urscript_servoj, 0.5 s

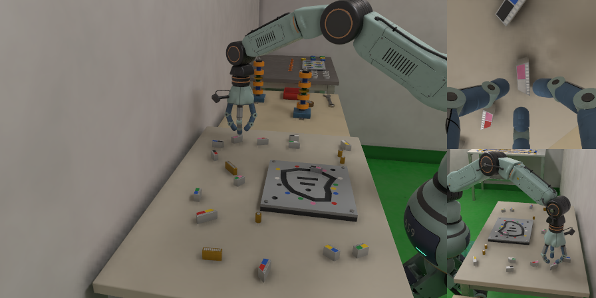R joints 43 46 62 7 65 54, 454 -431 51, 0 0 -100, -16 -99 0, 29, tips 0 -23 147, 19 11 147, -20 11 146. Torso joints 231. Base. Camera 574 731 484, -5 -91 -40, -100 5 0
servoj([0.7439, 0.8078, 1.0792, 0.1270, 1.1368, 0.9375])
rq_move(203)
set_thumb([0.000, -0.023, 0.147])
set_index([0.019, 0.011, 0.147])
set_middle([-0.020, 0.011, 0.146])
set_torso([0.231])
set_base([0.000, 0.000, 0.0000])

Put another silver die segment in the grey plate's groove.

servoj([0.7449, 0.8399, 1.0901, 0.1294, 1.0943, 0.8745])
set_middle([-0.019, 0.011, 0.147])
